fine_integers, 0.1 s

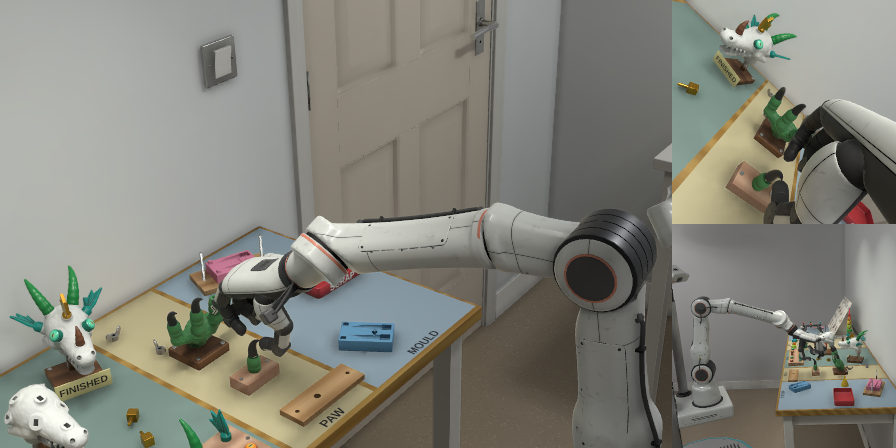R 634 -211 878, 11 -19 -98, 91 -38 17, 17, tips 24 39 154, 25 93 156, 9 62 104, -14 58 90, -31 57 81. Camera 111 1060 1810, 25 -85 -47, -96 -26 -4
63371,-21067,87822,24411,16096,-214,1704,2412,3920,15444,2458,9337,15608,903,6170,10353,-1441,5789,9043,-3137,5670,8106

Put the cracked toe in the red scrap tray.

63711,-21173,91564,24435,16099,-221,1692,2423,3943,15447,2480,9323,15672,831,6208,10474,-1446,5755,9289,-3002,5607,8227
